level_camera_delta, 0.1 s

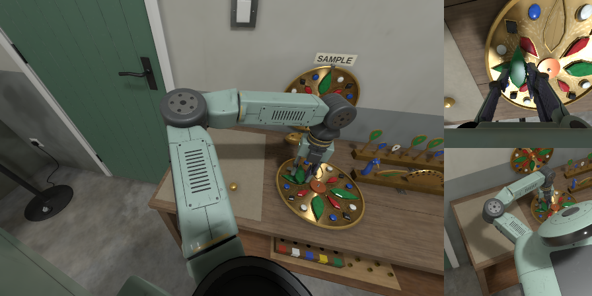R 277 470 358, 0 100 -1, 93 0 -38, 34. Base. Camera 1306, 0 70 72, 100 0 0

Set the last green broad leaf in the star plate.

R543500519501500499493 B500500500
